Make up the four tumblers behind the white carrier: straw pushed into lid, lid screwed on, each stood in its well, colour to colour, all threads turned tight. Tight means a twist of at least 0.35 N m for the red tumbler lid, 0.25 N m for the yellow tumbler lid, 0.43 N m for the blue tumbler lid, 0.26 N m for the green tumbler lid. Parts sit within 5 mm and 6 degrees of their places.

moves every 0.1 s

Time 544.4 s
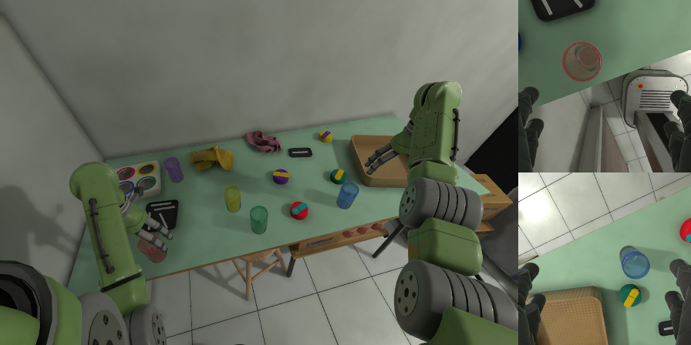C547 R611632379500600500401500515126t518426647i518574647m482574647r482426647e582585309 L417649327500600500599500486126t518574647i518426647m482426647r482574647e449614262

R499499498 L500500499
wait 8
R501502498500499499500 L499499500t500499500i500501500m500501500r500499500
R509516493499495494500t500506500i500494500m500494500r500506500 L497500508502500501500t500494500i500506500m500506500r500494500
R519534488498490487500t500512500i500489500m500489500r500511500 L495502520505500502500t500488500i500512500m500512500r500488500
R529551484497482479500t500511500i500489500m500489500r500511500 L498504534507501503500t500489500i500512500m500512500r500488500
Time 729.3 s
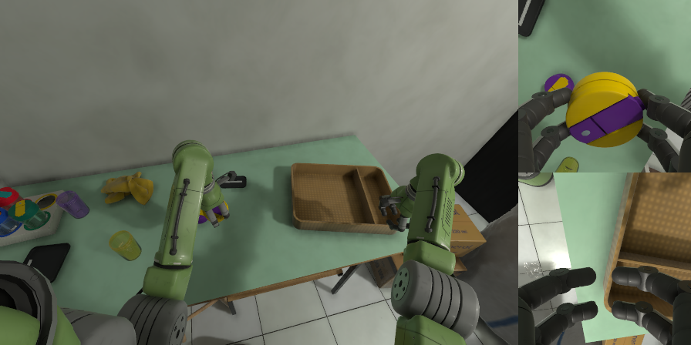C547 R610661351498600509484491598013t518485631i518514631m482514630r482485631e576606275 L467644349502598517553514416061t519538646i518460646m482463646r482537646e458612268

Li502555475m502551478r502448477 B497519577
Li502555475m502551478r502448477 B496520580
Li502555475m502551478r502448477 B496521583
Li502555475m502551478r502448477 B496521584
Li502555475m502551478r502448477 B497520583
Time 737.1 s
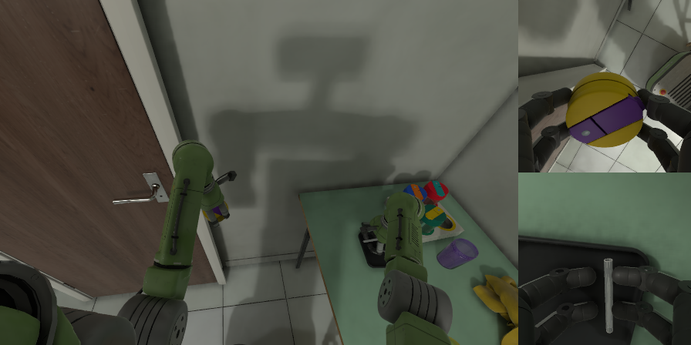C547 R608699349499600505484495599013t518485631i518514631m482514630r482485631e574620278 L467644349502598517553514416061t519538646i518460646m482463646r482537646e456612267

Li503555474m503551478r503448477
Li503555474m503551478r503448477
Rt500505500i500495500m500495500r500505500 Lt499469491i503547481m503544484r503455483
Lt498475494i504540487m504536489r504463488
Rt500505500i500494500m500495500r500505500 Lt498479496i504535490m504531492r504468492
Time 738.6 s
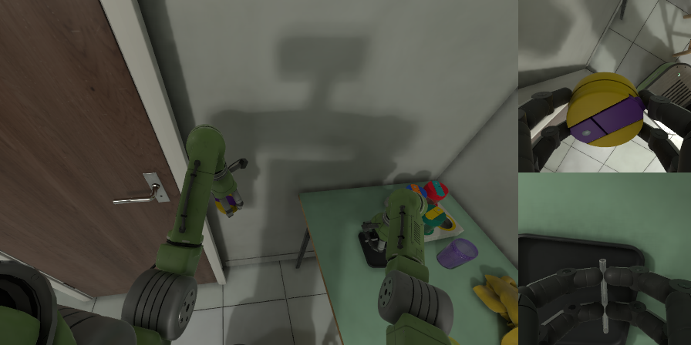C547 R608694349499600505483495599000t518491630i518508630m482508630r482492630e573619278 L480638355508599511559505419063t518539646i518460646m482463646r482539646e459609277

R490467506502486506500t500505497i500491495e500501500 L555473521492493492500i504522496m504518497r504480496e520473543
R481468510504475510500i500490494m500491495r500510494e502502503 L560472518492493492500i504522496m504517497r504480496e522467539
R472470514508464515500m500490495r500511494 L564472514491493491500i504522496m504517497r504480496
R465473516512456518500t500506496i500489493m500489494r500512493 L565473509491493491500i504522496m504517497r504480496
R463476515516454518500 L563474506492493492500i504522496m504517497r504480496
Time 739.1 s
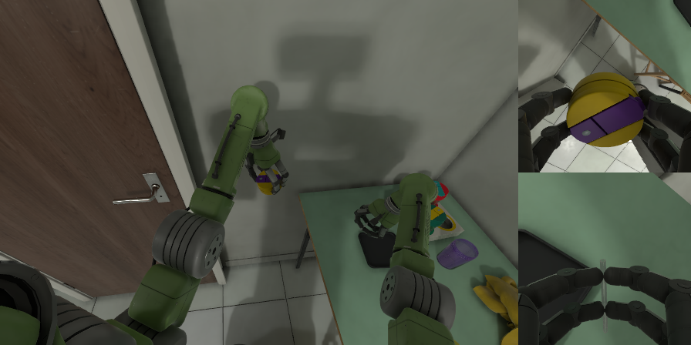C547 R594679355473596510436474572000t518492630i518507630m482508630r482492630e574618280 L512625362520598496567483428063t518539646i518460646m482463646r482539646e471592296

R461476515521454517500 L554478502494494494500i504521496m504517497r504480496
R459476513525455517500 L540484500495496495500i504521496m504517497r504480496e518487515
R458476511528458517500 L522491498497497496500i504521496m504517497r504480496
R457476510531460516500 L508496499i504521496m504517497r504480496
R456475509535462515500 L500498499i504521496m504517497r504480496
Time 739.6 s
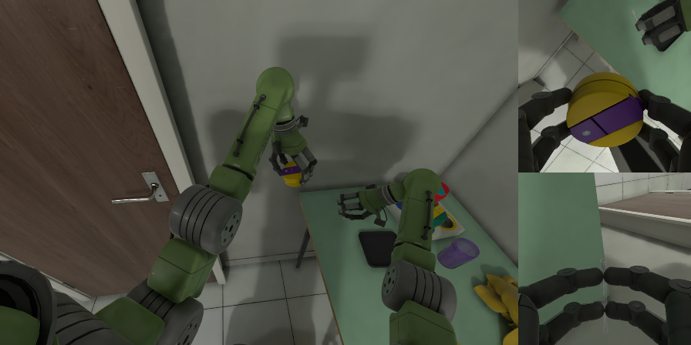C547 R572665362437576517422438490000t518492630i518507630m482508630r482492630e575617282 L527618363526596491570475434063t518539646i518460646m482462646r482539646e479583302

R456477507538465515500 Li504521496m504517497r504480496
R456478506541468515500 Li504521496m504517497r504480496
R456478505543471514500 Li504521496m504517497r504480496
R456478503545475513500 Li504521496m504517497r504480496
R456478500547479513500 Li504521496m504517497r504480496
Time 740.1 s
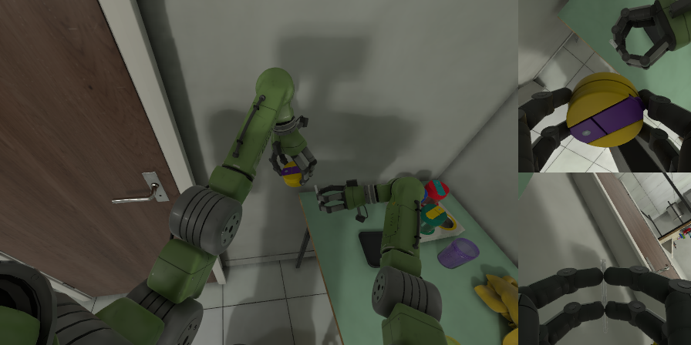C547 R549653365412542522462463415000t518492630i518507630m482508630r482492630e572623281 L527618363526596491570475434063t518539646i518460646m482462646r482539646e479583302

R456477499545483512500 Li504521496m504517497r504480496
R456476499541488510500 Li504521496m504517497r504480496
R462478499531492508500 Li504521496m504517497r504480496
R473483499518496505500 Li504521496m504517497r504480496
R484488499509499503500 Li504521496m504517497r504480496
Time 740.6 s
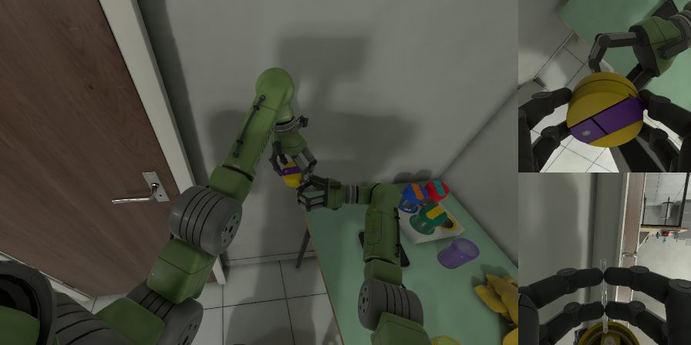C547 R531642365404517522479511403000t518492630i518507630m482507630r482492630e566629278 L527618363526596491570475434063t518539646i518460646m482462646r482539646e479583302

R492495499 Li504521496m504517497r504480496
Li504521496m504517497r504480496
R500499499 Li504521496m504517497r504480496
Li504521496m504517497r504480496
Li504521496m504517497r504480496 B500500496
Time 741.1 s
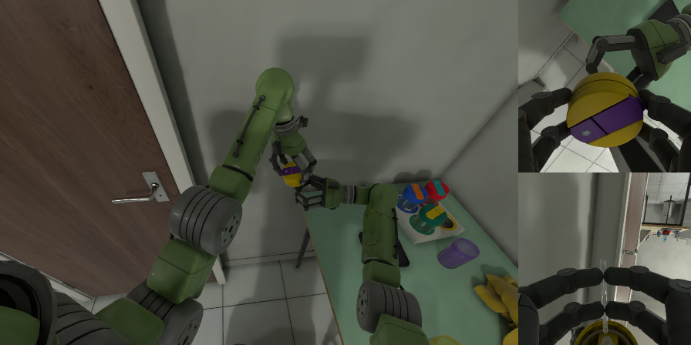C547 R530641365404515523479512403000t518492630i518507630m482507630r482492630e565630277 L527618363526596491570475434063t518539646i518460646m482462646r482539646e479583302

Li504521496m504517497r504480496 B501502485
Li504521496m504517497r504480496 B501503469
Li504521496m504517497r504480496 B502505453
Li504521496m504517497r504480496 B503506441
Li503521496m504517497r504480496 B503507433
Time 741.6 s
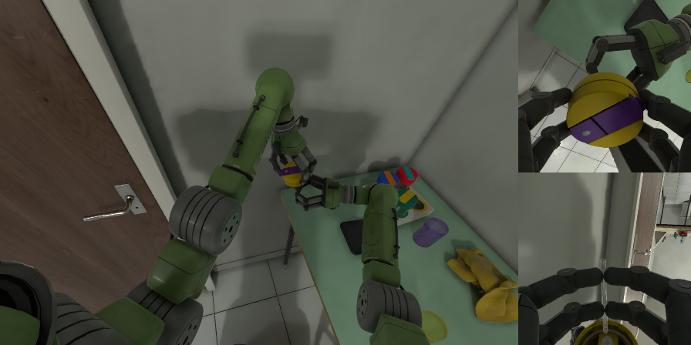C547 R530641365404515523479512403000t518492630i518507630m482507630r482492630e564630279 L527618363526596491570475434063t518539646i518460646m482462646r482539646e477583302

Li503521496m504517497r504480496 B503507429
Li503521496m504517497r504480496 B503507429
Li503521496m504517497r503480496 B503507433
Li503521496m503517497r503480496 B503506441
Li503521496m503517497r503480496 B502505453
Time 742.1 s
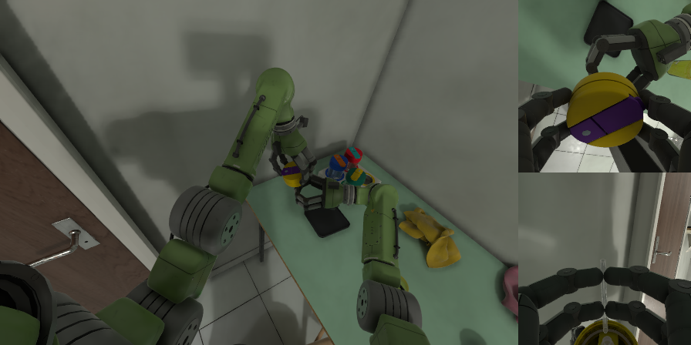C547 R530641365404515523479512403000t518492630i518507630m482507630r482492630e564630278 L527618363526596491570475433063t518539646i518460646m482462646r482539646e478583302

Li503521496m503517497r503480496 B501503468
Li503521496m503517497r503480496 B501501484
Li503521496m503517497r503480496 B501501490
Li503521496m503517497r503480496 B501504482
Li503521496m503517497r503480496 B502507465
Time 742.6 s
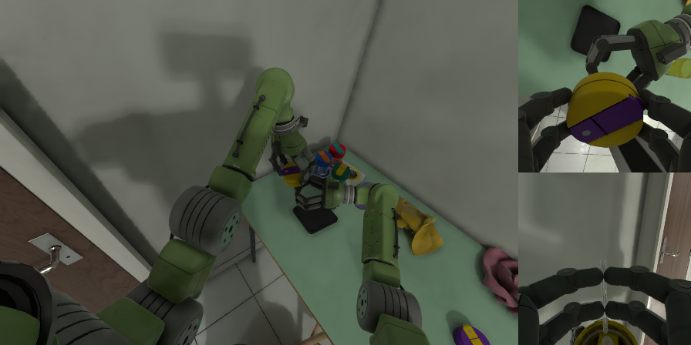C547 R530642365404515523479512403000t518492630i518507630m482507630r482492630e565630278 L527618363526596491570475434063t518539646i518460646m482462646r482539646e478583302

Li503521496m503517497r503480496 B504510449
Li503521496m503517497r503480496 B505512438
Li503521496m503517497r503480496 B505514431
Li503521496m503517497r503480496 B505514428
Li503521496m503517497r503480496 B505514429
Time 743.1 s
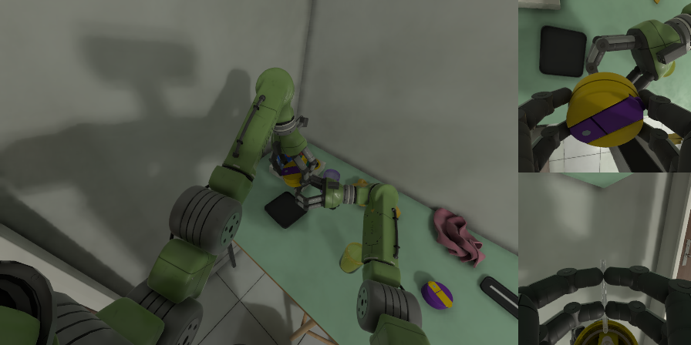C547 R530642365404515523479512403000t518492630i518507630m482507630r482492630e565630279 L527618363526596491570475434063t518539646i518460646m482462646r482539646e477583301

Li503521496m503517497r503480496 B505512434
Li503521496m503517497r503480496 B504510444
Li503521496m503517497r503480496 B503508456
Li503521496m503517497r503480496 B502506471
Li503521496m503517497r503480496 B501503486
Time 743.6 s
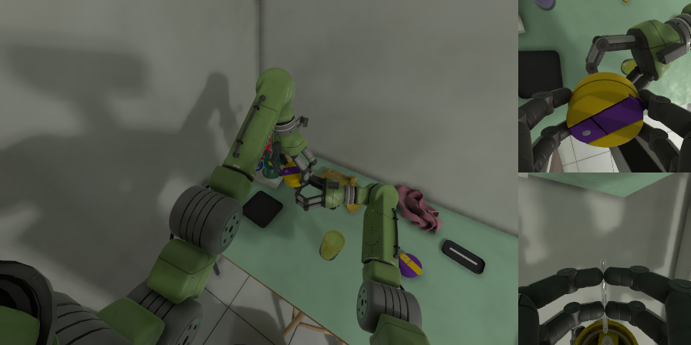C547 R530642365404515523479512403000t518492630i518507630m482507630r482492630e565630277 L527618363526596491570475434063t518539646i518460646m482462646r482539646e478583302

Li503521496m503517497r503480496 B500502489
Li503521496m503517497r503480496 B499503479
Li503521496m503517497r503480496 B499506461
Li503521496m503517497r503480496 B499509446
Li503521496m503517497r503480496 B498511436
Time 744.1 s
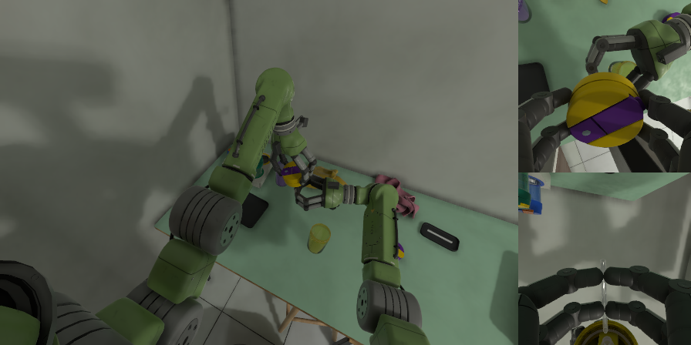C547 R530642365404515523479512403000t518492630i518507630m482507630r482492630e564630279 L527618363526596491570475434063t518539646i518460646m482462646r482539646e477583302

Li503521496m503517497r503480496 B498511430
Li503521496m503517497r503480496 B498511428
Li503521496m503517497r503480496 B499511430
Li503521496m503517497r503480496 B499511436
Li503521496m503517497r503480496 B499509446
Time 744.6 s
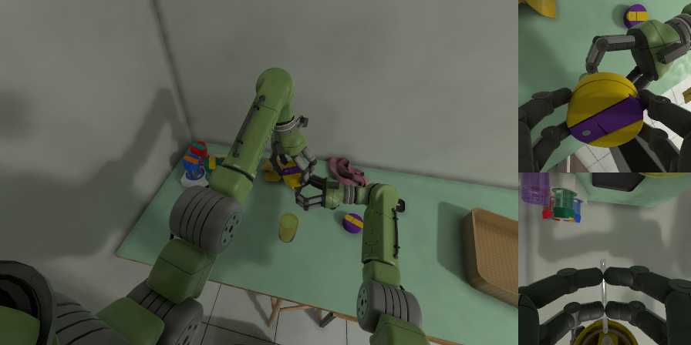C547 R530642365404515523479512403000t518492630i518507630m482507630r482492630e565630279 L527618363526596491570475433063t518539646i518460646m482462646r482539646e478583302

Li503521496m503517497r503480496 B498506460
Li503521496m503517497r503480496 B499503476
Li503521496m503517497r503480496
Li503521496m503517497r503480496
Li503521496m503517497r503480496
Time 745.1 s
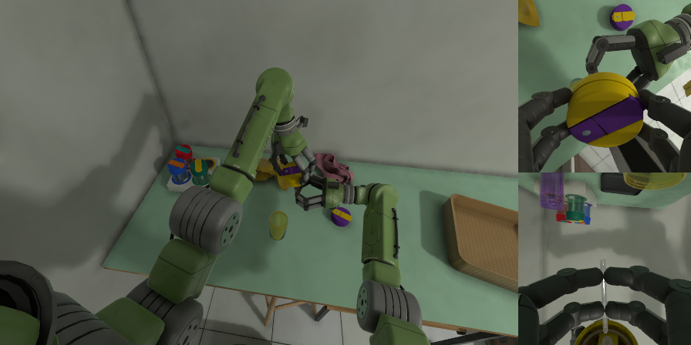C547 R530642365404515523479512403000t518492630i518507630m482507630r482492630e565630277 L527618363526596491570475434063t518539646i518460646m482462646r482539646e479583303

Li503521496m503517497r503480496
Rt500507495i500489494 Li503521496m503517497r503480496
Li503521496m503517497r503480496
Li503521496m503517497r503480496
Li503521496m503517497r503480496
Li503521496m503517497r503480496
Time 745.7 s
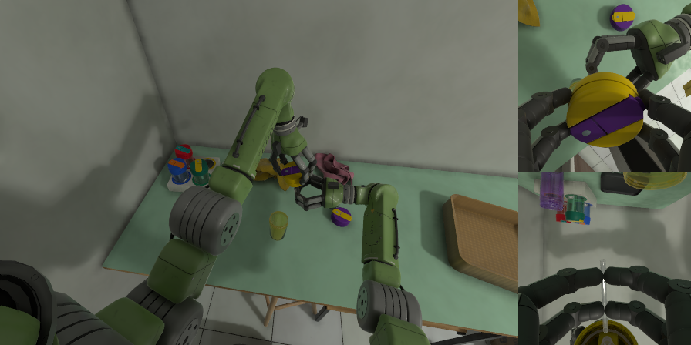C547 R530641365404515523479512403000t518492630i518507630m482507630r482492630e565630277 L527618363526596491570475434063t518539646i518460646m482462646r482539646e479583302

Li503521496m503517497r503480496
R499499499e500492502 Li503521496m503517497r503480496
R498494498 Li503521496m503517497r503480496
R496487497 Li503521496m503517497r503480496
R496487497 Li503521496m503517497r503480496
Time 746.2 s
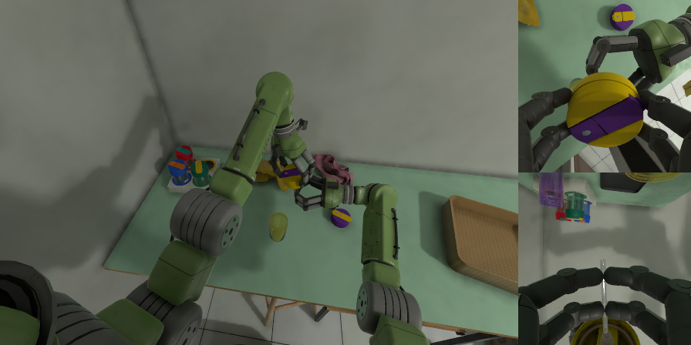C547 R529641365404516523479512403000t518492630i518507631m482507630r482492630e565630277 L527620363526596491570474434063t518539646i518460646m482462646r482539646e479585302

R496489498501500500500 Li503521496m503517497r503480496
R497493499 Li503521496m503517497r503480496
R497495499 Li503521496m503517497r503480496
R497496499 Li503521496m503517497r503480496
R496498499 Li503521496m503517497r503480496
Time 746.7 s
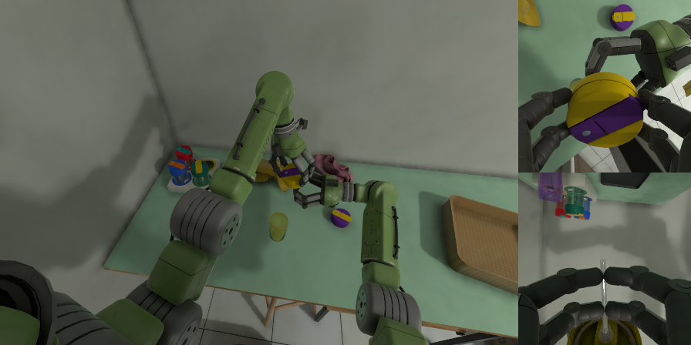C547 R528638365404515523479513403000t518492630i518507631m482507630r482492630e564630276 L527620363526596491570475434063t518539646i518460646m482462646r482539646e479585302

R495498500 Li503521496m503517497r503480496
R495499500 Li503521496m503517497r503480496
Li503521496m503518497r503481496
R497499500500500499500 Li503522496m503518497r503481496
R499498499499500496500 Li503522496m503518497r503481496
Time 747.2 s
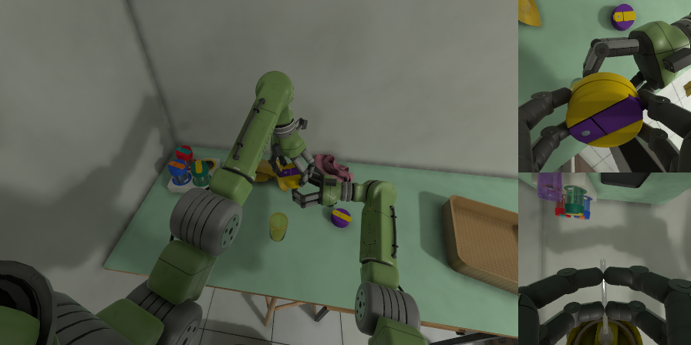C547 R527638365404516523479513403000t518492630i518507631m482508630r482492630e564630277 L527620363526596491570475434063t518539646i518460646m482462646r482538646e479585302

R502496498498501492500 Li503522496m503518497r503481496
R504495497498501489500 Li503522496m503518497r503481496
R504494497498502488500 Li503522496m503518497r503481496
R503495497498501489500 Li503522496m503518497r503481496
R502496498498501492500 Li503522496m503518497r503481496
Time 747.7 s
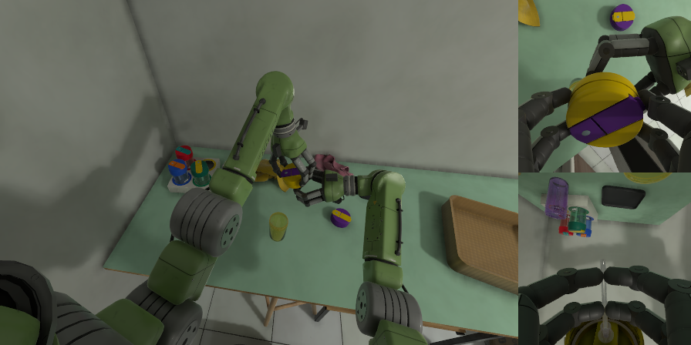C547 R529636364409533524479514403000t518492630i518507631m482508630r482492630e564628276 L527620363526596491570475434063t518539646i518460646m482462646r482539646e479585302

R501498499 Li502522496m503518497r503481496
Li502522496m503518497r502481496
R500499499500500499500 Li502522496m502518497r502481496
Li502522496m502518497r502481496
Li502522496m502518497r502481496
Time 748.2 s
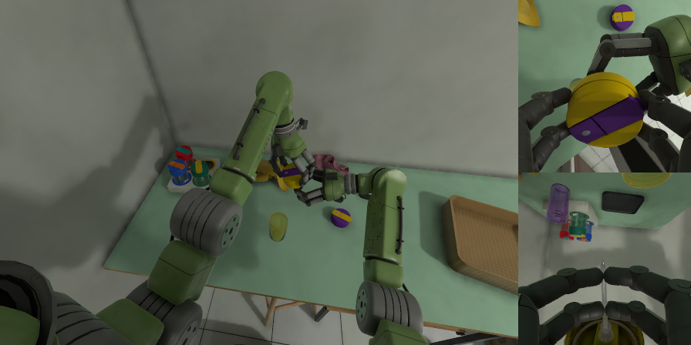C547 R530636364410536524479513403000t518492630i518507631m482508631r482492630e564627276 L527620363526596491570475434063t518539646i518460646m482462646r482539646e479585302

R498497498 Li502522496m502518497r502481496
R497494498 Li502522496m502518497r502481496
R496492499 Li502522496m502518497r502481496
R495491499 Li502522496m502518497r502481496
R496491499 Li502522496m502518497r502481497
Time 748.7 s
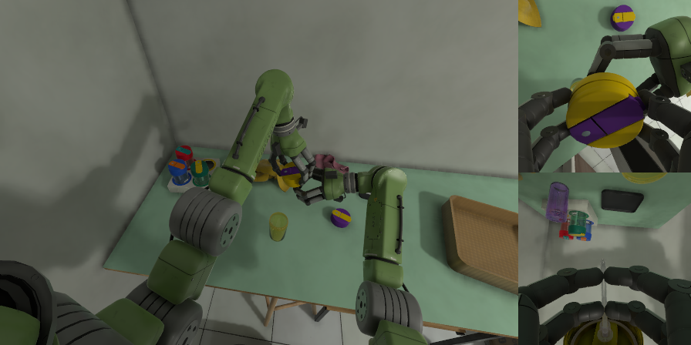C547 R529634364410536524479513403000t518492630i518507631m482507630r482491630e563627276 L527619363526596492570475433063t518539646i518460646m482462646r482539646e479584302

R496492499 Li502522496m502518497r502480497
Li502522496m502517497r502480497
R497493499 Lt500487498i502522496m502517498r502480497
R499497499 Li502522496m502518498r502480497
R501502500 Li502522496m502518498r502480497
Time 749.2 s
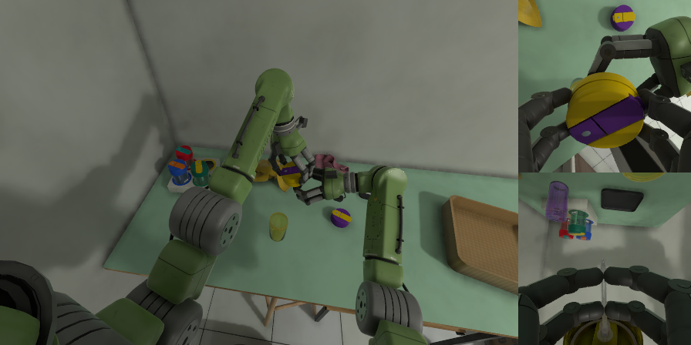C547 R529634364410536524479512403000t518492630i518507631m482507630r482491631e563627276 L527619363526596492570475433063t519539646i518460646m482462646r482539646e479584302

R501503500 Li502522496m502517498r502480497
Li502521497m502518498r502481497
R499499499 Li502521496m502518497r502481496
Li502522496m502518497r502481496
Ri500489493r500512493 Li502522496m502518497r502481497
Rt500502501i500494500m500495500r500507500 Li502522496m502518497r502481497
Rt500486513i500514514m500515514r500487514 Li502522496m502518497r502481497
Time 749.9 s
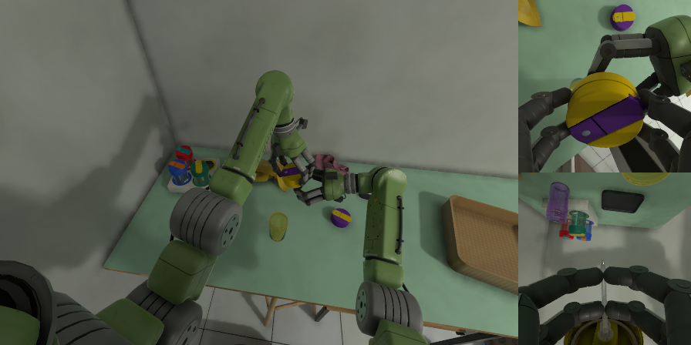C547 R529635364410536524479513403000t518492631i518507632m482507632r482492632e564627276 L527619363526596491570475433063t519539646i518460646m482462646r482539646e479585302

Rt500459519i500544519m500544519r500457519 Li502522496m502518497r502481497
Rt500440514i500556515m500552516r500444514 Li502522496m502518497r502481497
Rt500450504i500549503m500551503r500449503 Li502522496m502518497r502481497
Li502522496m502518497r502481497
Ri500516496m500517496r500485497 Li502522496m502518497r502480497
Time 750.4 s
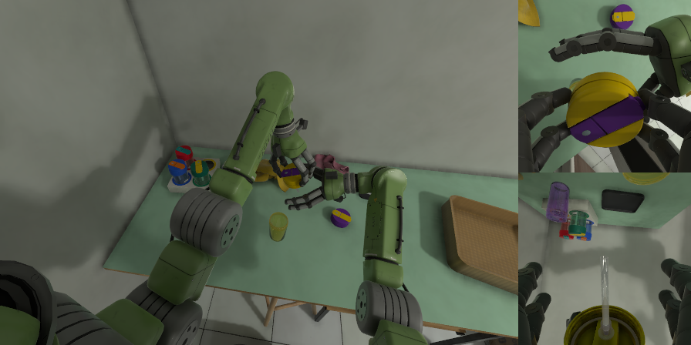C547 R529635364410536524479513403124t519428648i518568648m482570648r482430648e564627276 L527620363526596491570475434063t519539646i518460646m482462646r482539646e479585302

Rt500497499 Lt499487498i502522496m502518497r502480497
Rt500502500i500501499m500501499r500500499 Lt499485497i502525495m502521496r502478495
R504500498t500512499i500493499m500493499r500507499 L497497501499495500500t499473493i502541487m502537489r502461488
R510502497i500489500m500489500r500511500 L495495504499489500500t499462487i502554476m502551478r502448477
R517508493499501500500t500511499i500489499m500489499r500511499 L493492507498481499500i502555476m502551478r502448477
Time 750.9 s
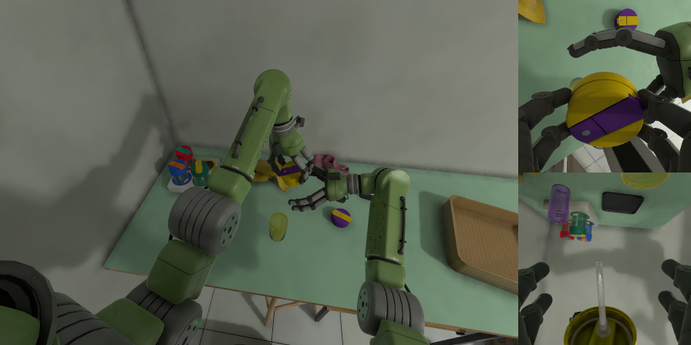C547 R531635364410536524479513403113t519437647i518565647m482566647r482434647e564627276 L527619364527596492575474439062t519538646i518460646m482463646r482538646e478584302

R520517489498502500500t500507500i500489500m500489500r500511500 L490490509496475499500t499462487i502555476m502551478r502448477
R516531485497505499500t500505500i500491500m500490500r500510500 L490490509496476499500i502555476m502551478r502448477
R507543481496508498500t500504500i500495500m500495500r500505500 L492492507497482499500i502555476m502551478r502449477
R500554478495510498500t500503500i500499500m500499500r500501500 L495496503499490499500i502555476m502551478r502449477
R496558477494512499500t500503501i500487500m500487500r500513500 L498498500500496500500i502555476m502551478r502449477
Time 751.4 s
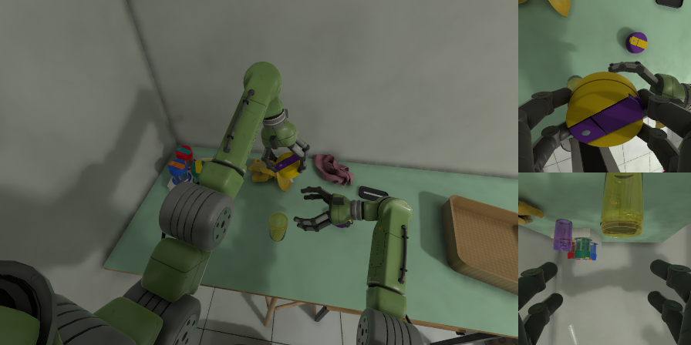C547 R537657355414539533467507406092t519446647i518554647m482555647r482446647e563635265 L523615368531595497591470470061t519538646i518460646m482463646r482537646e476581303

R496558478494512500500t500497500i500499500m500499500r500501500 L499499499i502555476m502551478r502449477
R496554479495511500500t500502500m500499500r500500499 Li502555476m502551478r502449477
R497542484497509499500i500505500m500504500r500495500 Li502555476m502551478r502449477
R498529488498506499500r500498500 Li502555476m502551478r502449477
R499515494499503500500 Li502555476m502551478r502449477
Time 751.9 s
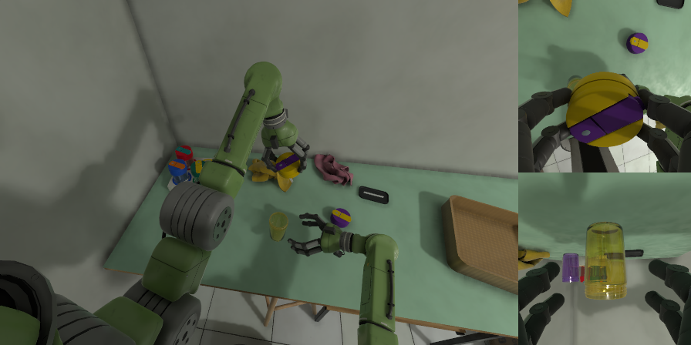C547 R536679348420542543452500412089t519448647i518552647m482552647r482447647e557642250 L523615369530595497591470470061t519538646i518460646m482463646r482537646e476581303

Li502555476m502551478r502449477
R499500499 Li502555476m502551478r502449477
Li502555476m502551478r502449477
Li502555476m502551478r502449477
R495501502 Li502555476m502551478r502449477
R488503505 Li502555476m502551478r502449477
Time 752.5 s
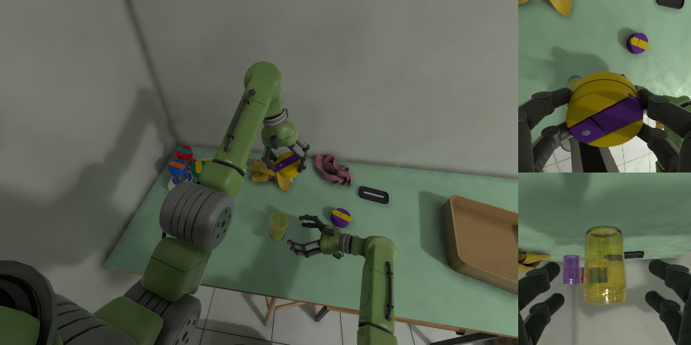C547 R536680348420542544452500412089t519448647i518552647m482552647r482447647e557642249 L523615369530595497591470470061t519538646i518460646m482463646r482537646e476581303

R480506510 Li502555476m502551478r502449477
R474509513499500499500 Li502555476m502551478r502449477
R472510514 Li502555476m502551478r502449477
R473510513 Li502555476m502551478r502449477
R479507510 Li502555476m502551478r502449477
